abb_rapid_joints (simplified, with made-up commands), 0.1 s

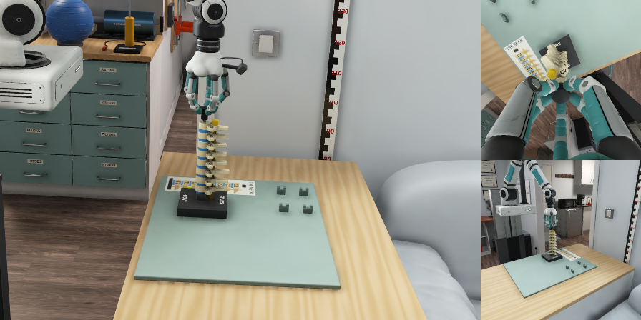R joints -23 24 118 0 38 -166, 482 185 296, 0 0 -100, -99 -15 0, 26, tips 0 -20 147, 19 -6 147, 12 17 147, -12 18 147, -20 -6 146. Torso joints 891. Base. Camera 529 -1547 802, 3 94 -35, 100 -1 6
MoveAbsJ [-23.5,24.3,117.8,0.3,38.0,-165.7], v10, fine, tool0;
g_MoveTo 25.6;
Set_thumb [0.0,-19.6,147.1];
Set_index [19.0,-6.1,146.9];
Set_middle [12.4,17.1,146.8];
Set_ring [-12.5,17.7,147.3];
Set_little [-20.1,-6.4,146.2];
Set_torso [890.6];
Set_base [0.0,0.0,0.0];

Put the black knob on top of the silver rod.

MoveAbsJ [-23.5,24.5,118.0,0.4,37.7,-154.0], v20, fine, tool0;
g_MoveTo 11.0;
Set_thumb [0.0,-7.7,141.6];
Set_index [3.0,-1.7,137.9];
Set_middle [3.2,2.3,137.9];
Set_ring [-1.0,3.4,138.3];
Set_little [-5.8,-2.0,138.3];
